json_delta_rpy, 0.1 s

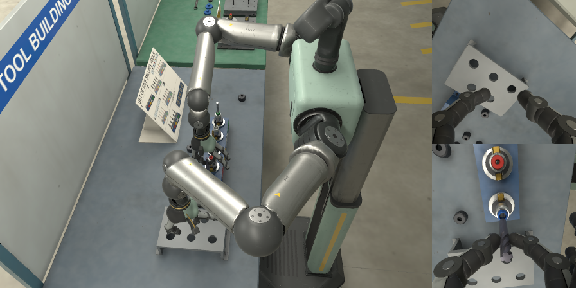R 428 19 225, -5 4 -100, -100 2 5, 7, tips 0 -12 145, 23 82 143, 0 13 147, -23 83 143. L 453 351 315, 1 0 -100, 85 52 1, 32, tips 0 26 145, 23 -103 129, 0 -24 146, -23 -102 129. Base. Camera 259 891 1346, 9 -65 -75, -99 -9 -5

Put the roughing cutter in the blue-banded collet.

{"right": {"position": {"x": -0.1, "y": -0.3, "z": -4.0}, "grip": 0.00}, "left": {"grip": 0.26}}
